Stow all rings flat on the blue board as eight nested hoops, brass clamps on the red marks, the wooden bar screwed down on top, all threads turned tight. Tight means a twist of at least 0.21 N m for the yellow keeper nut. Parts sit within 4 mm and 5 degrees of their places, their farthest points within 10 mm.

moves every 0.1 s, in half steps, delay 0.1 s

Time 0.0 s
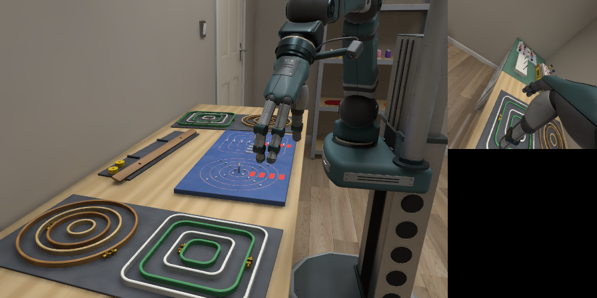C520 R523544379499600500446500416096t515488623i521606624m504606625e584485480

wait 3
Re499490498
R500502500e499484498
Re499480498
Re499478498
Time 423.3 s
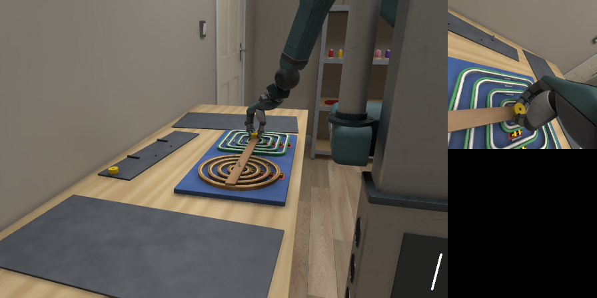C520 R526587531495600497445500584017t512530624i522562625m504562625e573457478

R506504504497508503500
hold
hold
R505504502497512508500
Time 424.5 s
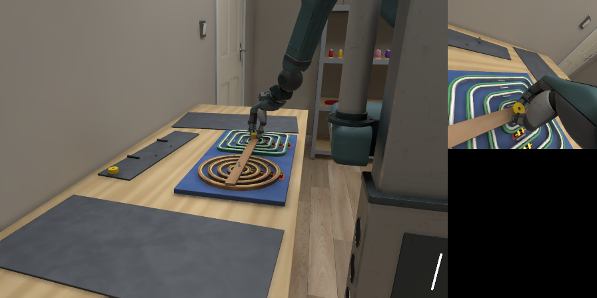C520 R526587532484599494458499591018t514529624i519564625m504561624e574457479

R507506502495516510500
hold
hold
R500500500500500500500
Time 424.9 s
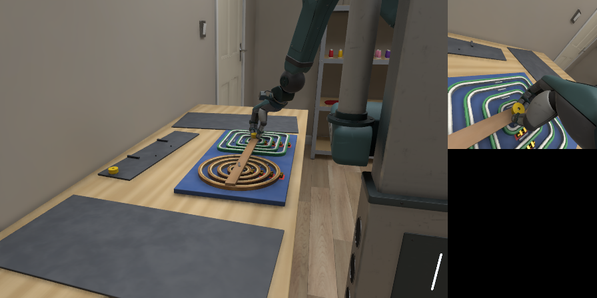C520 R526587532478597493465499594018t514529624i519564625m504561624e574457479

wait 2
Rt513533485m500491497
Rt512529489i501481493m500493498
Rt505512497i501492498m500497499
Rt500499500i500501500m500501500
Rt500497500i499503500m500503500
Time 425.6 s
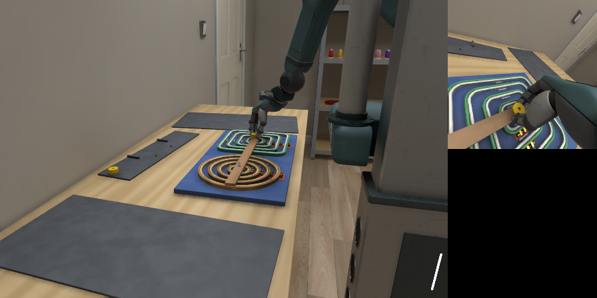C520 R526587531478597493465499593018t514529624i520564625m503561624e574457479

Rt501496500i499505500m500505500
Rt502494500i500507500m501508501
Rt502496500i501504500m501509501
Rt501498500i501501500m501508501
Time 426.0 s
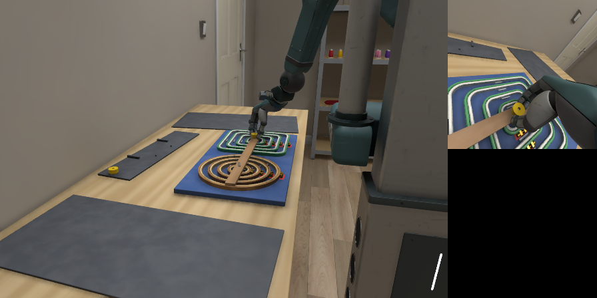C520 R526587531478597493465499594028t514524624i519569625m504565624e574457479

Ri501499500m501507501
Rt500501500i501499500
Rm500503501
Rm500502502
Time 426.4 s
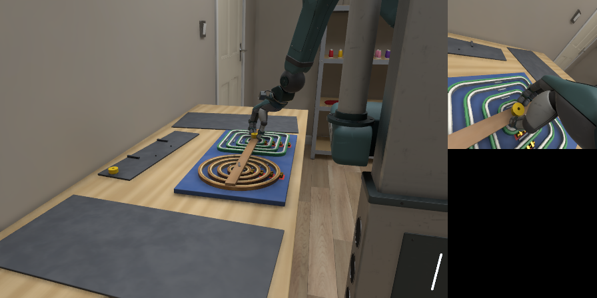C520 R526587532478597493465499594034t515523624i521570625m505572625e574457479

hold
Rt500498500i500502500m499503501
R503494501498502501500m499504501
R504484500496504500500
R500472500497500499500m499500500
R491464499t500499500i500501500m500498499
